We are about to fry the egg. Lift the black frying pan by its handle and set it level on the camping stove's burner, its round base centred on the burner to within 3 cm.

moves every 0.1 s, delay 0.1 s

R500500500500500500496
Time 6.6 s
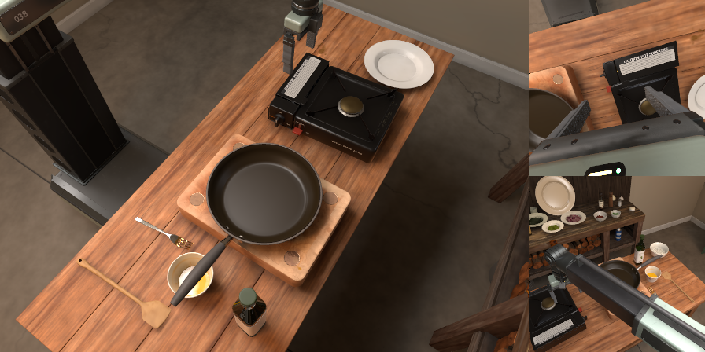C560 R528683452500600499554501584110e503616456

R497500495501501499500
R492500487503503497491
R488499480503505494500
R486498475501506490487
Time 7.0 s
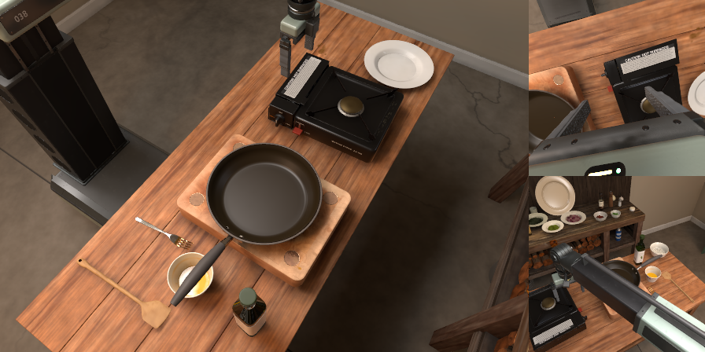C560 R525683448503600502557497582101e500616452

R487496475498505486500
R489493477495504484495
R490491477494505483500
R489488475495505483493
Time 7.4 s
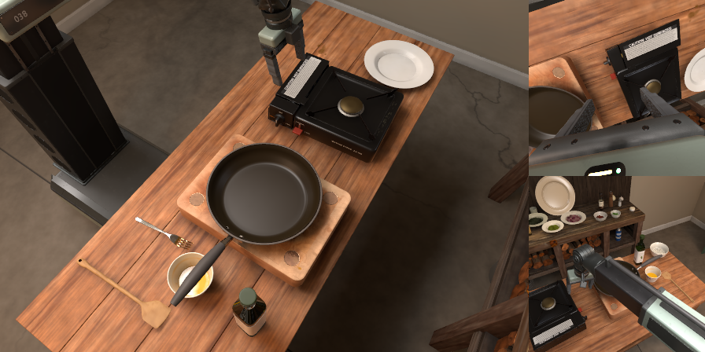C560 R520681437524597497561487578092e482616445

R485486470496506483500
R482484465498508484492
R479484461500510485500
R477484458502511486495
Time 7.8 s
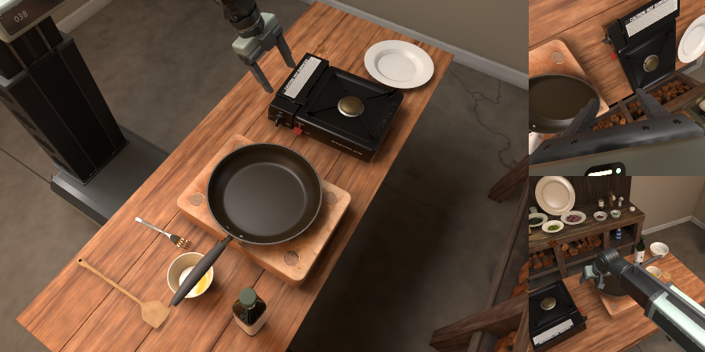C560 R513674424547588490564474572077e461616440

R476485457503512487500
R475487456505512489500
R474489455506512491500
R473491454507512492500
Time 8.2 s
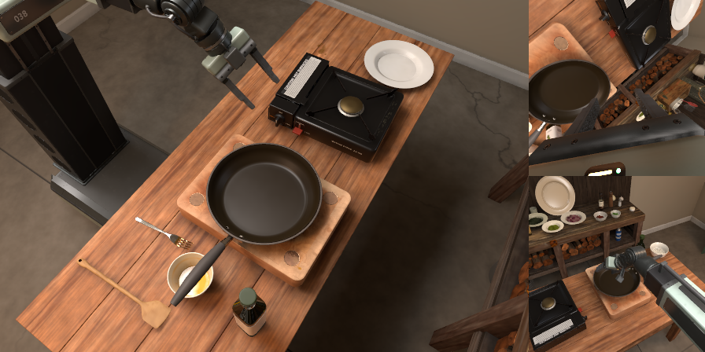C560 R502669404560579486570458558072e442616428

R473492455508512492500
R473492456509512493500
R473492456510511492500
R473491457510511492500
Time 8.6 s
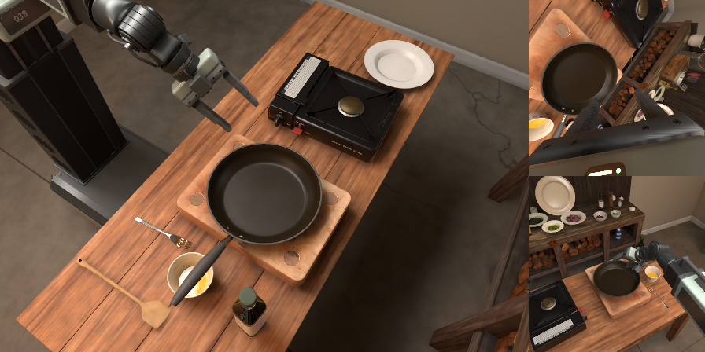C560 R490665384566574485573443538072e428616412

R473490458510511491500
R475488461511511490500
R476486462512510490500
R477484463511509490500
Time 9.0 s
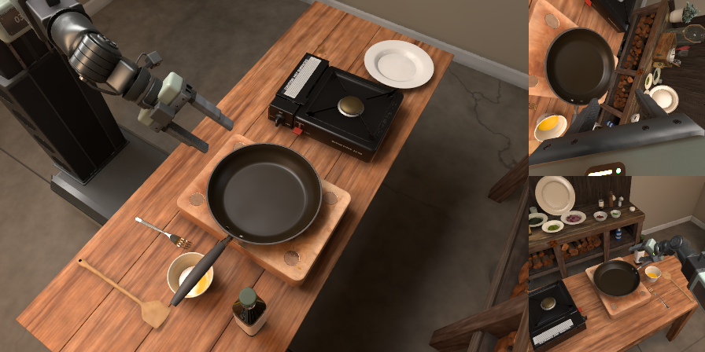C560 R479660366574566486568428515072e415616397

R477483464511507489500
R478482465512506488500
R478480465512505488500
R478478465512504488500
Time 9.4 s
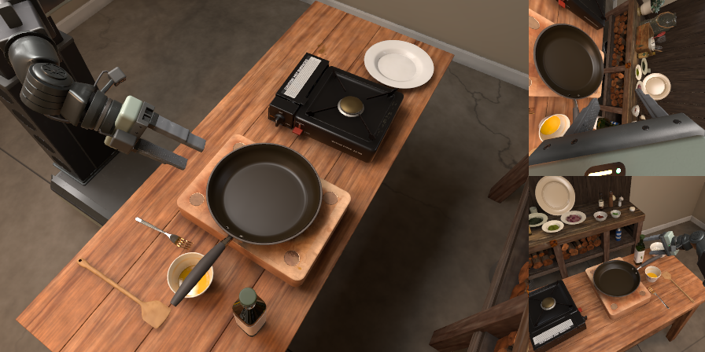C560 R469653350583555489555416494072e402616381

R478476466512502488500
R478475465511501487500
R479475467510499487500
R481476471509497489500
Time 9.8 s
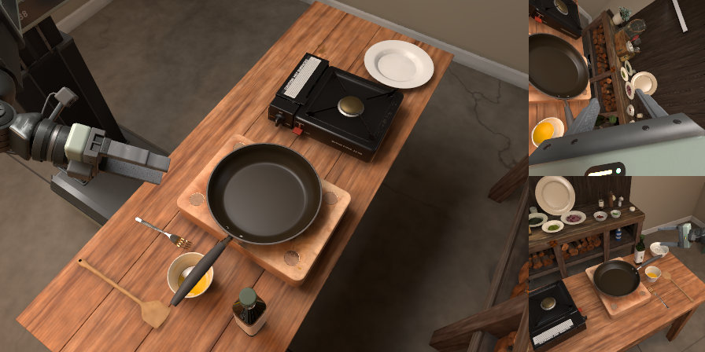C560 R459643335592540495538410477072e389616364

R484478476507497491500
R488482480505497492500
R492486486504497494500
R494491491503498496500
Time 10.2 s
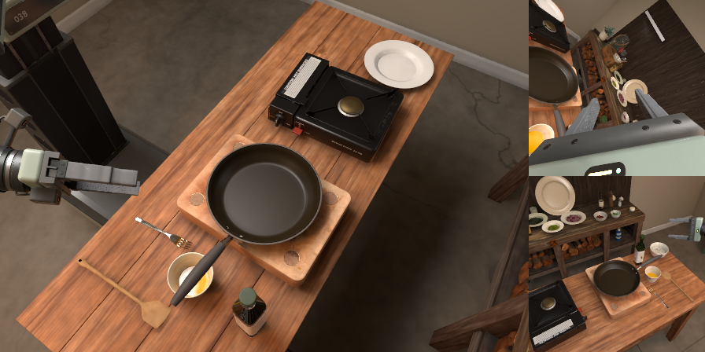C560 R453634325596527504527409469072e381616348

R497494496501499498500
R499497499
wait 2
R500500500
R500502500
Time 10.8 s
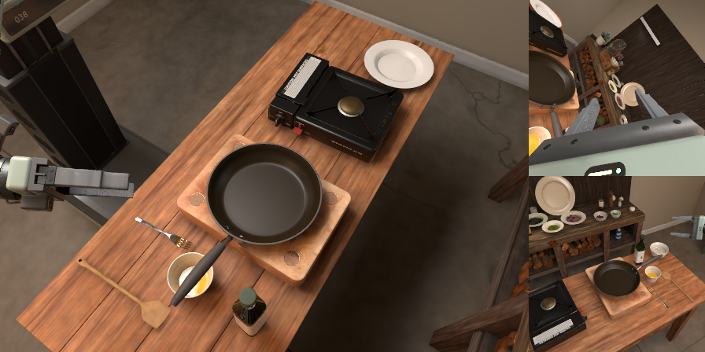C560 R452632323597524505525408468072e379616344

R500506500e500505500
R500510500e500511500
R500514500e500515500
R500518500e500518499
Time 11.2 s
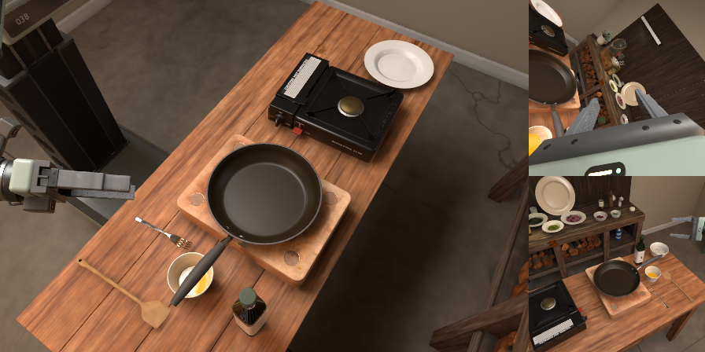C560 R452635323597525505525409468072e379618344

R500522500e500521499
R500525500e500522499
R500528500e501522500
R500528500e501522500
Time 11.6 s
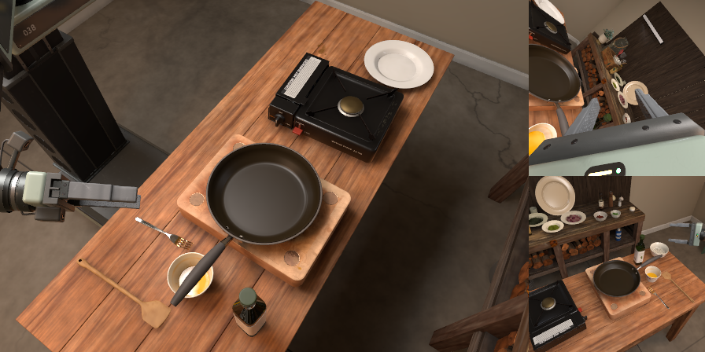C560 R452644323597525505526409468072e379627344

R500525500e500521500
R500524500e500522500
R500524500e500521500
R500525500e500522500
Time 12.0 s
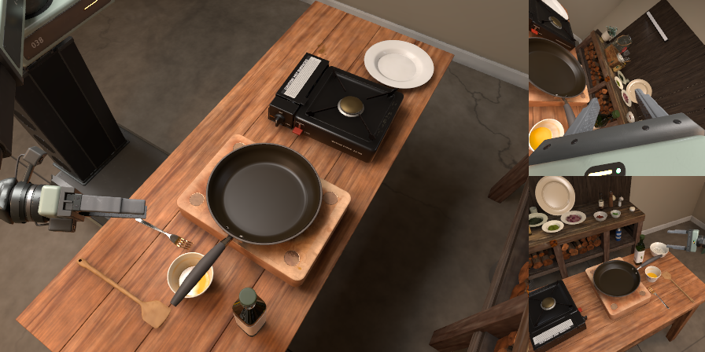C560 R452655323596526505527409468072e379637344

R500525500e500522500
R500524500e500522500
R500524500e500522500
R500523500e500522500
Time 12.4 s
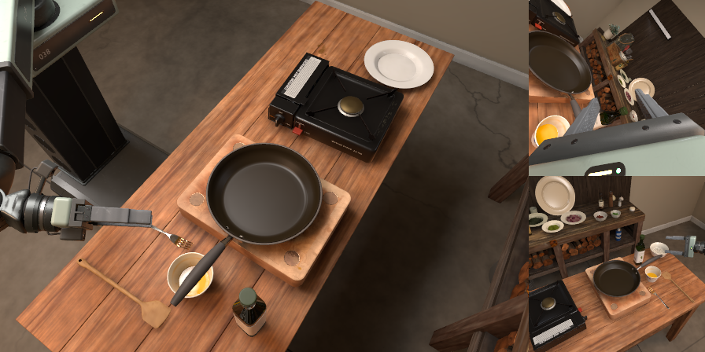C560 R452666323596526505527409468072e379650344

R499523500e500522500
R499524500e500522500
R500524500e500522500
R500524500e501522500
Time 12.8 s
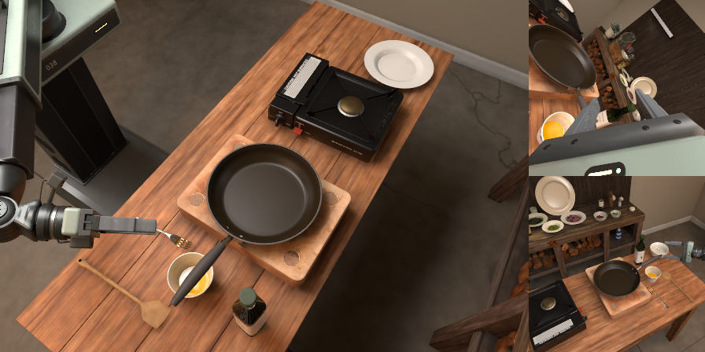C560 R451675323596526505527409468072e379657344

R500525500e501522500
R500525500e500522500
R500523500e500522500
R500523500e500522500
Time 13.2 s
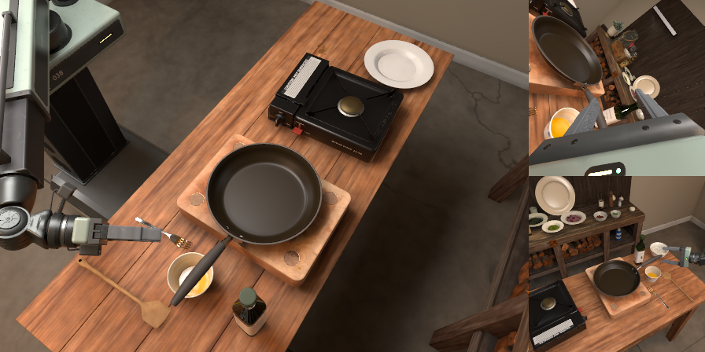C560 R451685323596527505527409468072e379667344

R500524500e500522500
R500525500e501522500
R500525500e500522500
R500523500e500522500
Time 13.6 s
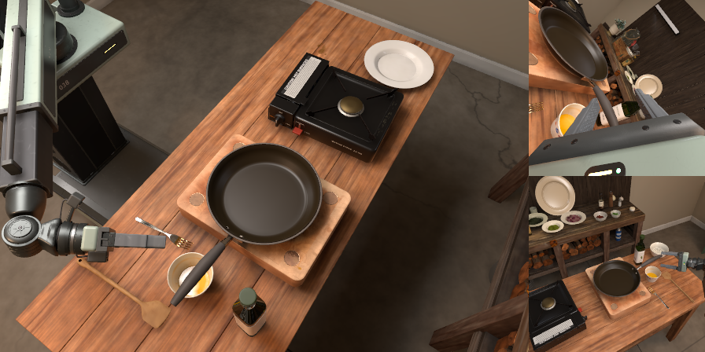C560 R451695323596526505527409468072e379677344

R500523500e500522500
R500522500e500522500
R500519500e499522500
R500515500e499518500
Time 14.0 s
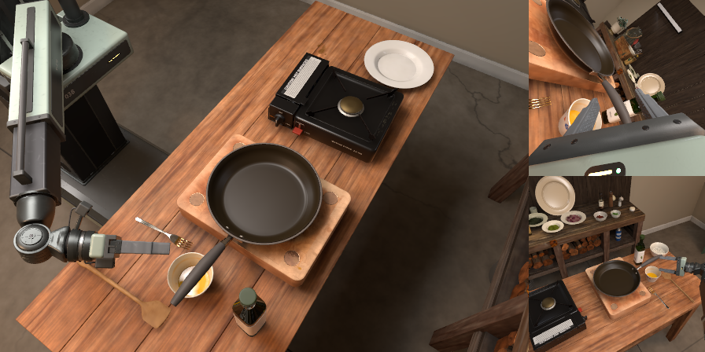C560 R452705323596526505526409468072e379687344

R500510500e500511500
R500505500e500505500
hold
hold
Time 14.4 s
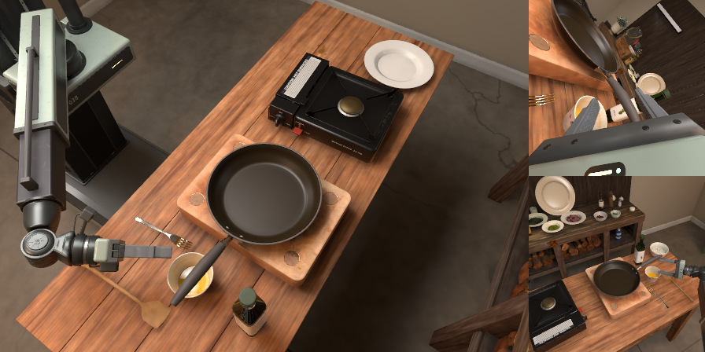C560 R452709323597525505525409468072e379693344

R510502501500500501500
R521505501500500502500
R534508501500500503500
R542510501500500505497
